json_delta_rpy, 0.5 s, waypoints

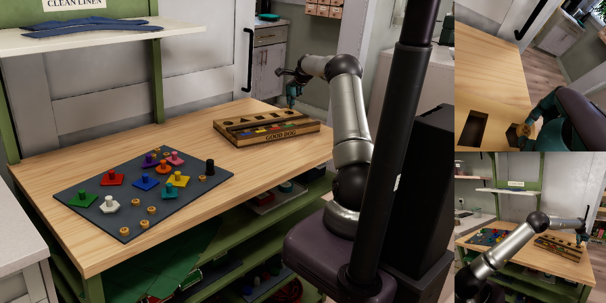R 660 -457 72, 5 -3 -100, 83 -56 6, 8, tips 16 30 124, 16 62 125, 7 45 63, -10 43 56, -22 42 51. Base. Camera -322 758 625, 67 -59 -45, -66 -75 2

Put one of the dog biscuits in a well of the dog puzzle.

{"arm": {"position": {"x": -0.2, "y": 0.3, "z": -19.9}, "rotation": {"roll": -0.1, "pitch": 0.2, "yaw": 0.4}, "grip": 0.00, "thumb": {"thumb_x": 0.0, "thumb_y": 2.0, "thumb_z": -1.0}, "index": {"index_x": 0.0, "index_y": -3.0, "index_z": -1.0}, "middle": {"middle_x": 0.0, "middle_y": 0.0, "middle_z": -0.1}, "ring": {"ring_x": -0.2, "ring_y": 0.2, "ring_z": -0.2}, "little": {"little_x": 0.9, "little_y": -0.7, "little_z": 0.7}}}
